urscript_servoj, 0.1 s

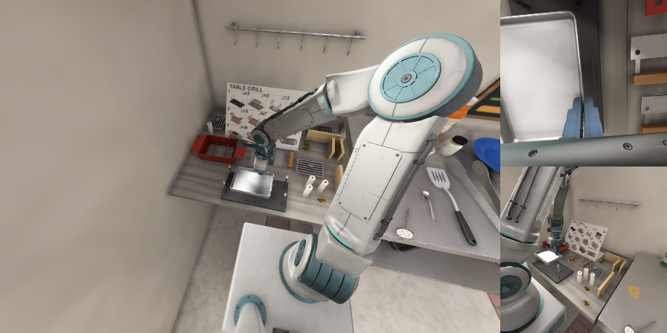R joints 16 28 54 129 -36 39 -24, 387 191 119, 0 1 -100, 100 -3 0, 2. Torso joints 536. Base. Camera -6 163 717, 56 11 -82, 19 -98 0
servoj([0.2769, 0.4898, 0.9439, 2.2458, -0.6265, 0.6876, -0.4214])
rq_move(250)
set_torso([0.536])
set_base([0.000, 0.000, 0.0000])

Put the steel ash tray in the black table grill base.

servoj([0.2017, 0.5716, 0.8148, 2.2569, -0.7465, 0.6015, -0.3588])
rq_move(255)
set_base([0.000, 0.000, 0.0002])
